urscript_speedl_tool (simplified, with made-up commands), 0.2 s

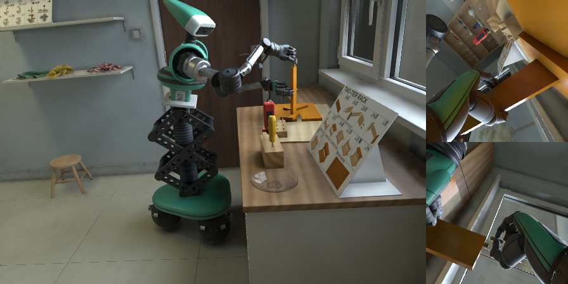R 427 242 1709, 86 45 -23, 26 0 97, 0, tips 18 36 106, 19 54 107, 7 43 68, -10 41 61, -21 40 55. L 395 391 1675, 86 -1 -50, 50 1 86, 54, tips 15 -11 124, 24 -80 126, 6 -80 125, -10 -43 56, -22 -42 51. Base. Camera 1291, -3 36 93, 100 9 0

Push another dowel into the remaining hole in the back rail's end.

right: speedl(in_tool([-0.045, -0.024, -0.030, 0.00, 0.00, 0.00]), a=5)
right: rq_move(255)
right: set_thumb([0.000, 0.000, 0.000])
right: set_index([0.000, 0.000, 0.000])
right: set_middle([0.000, 0.000, 0.000])
right: set_ring([0.000, 0.000, 0.000])
right: set_little([0.000, 0.000, 0.000])
left: speedl(in_tool([0.000, 0.000, 0.000, 0.00, 0.00, 0.00]), a=5)
left: rq_move(151)
left: set_thumb([0.000, 0.000, 0.000])
left: set_index([0.000, 0.000, 0.000])
left: set_middle([0.000, 0.000, 0.000])
left: set_ring([0.000, 0.000, 0.000])
left: set_little([0.000, 0.000, 0.000])
set_base([0.000, 0.000, 0.00])
